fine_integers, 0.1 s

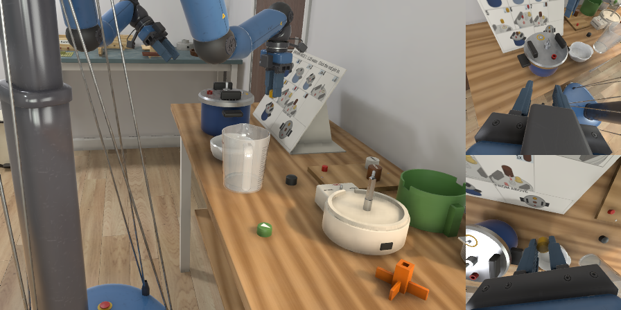R 544 -131 182, 0 -1 -100, -19 -98 1, 24. L 469 272 237, 28 -69 -67, -93 -37 -1, 42. Base. Camera -483 -931 488, 68 63 -37, 69 -72 5
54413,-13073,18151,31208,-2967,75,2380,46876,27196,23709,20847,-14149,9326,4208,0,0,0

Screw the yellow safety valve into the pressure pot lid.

55708,-7929,18465,31369,-1326,57,0,46862,27201,23717,20843,-14147,9327,4207,-2,15,2
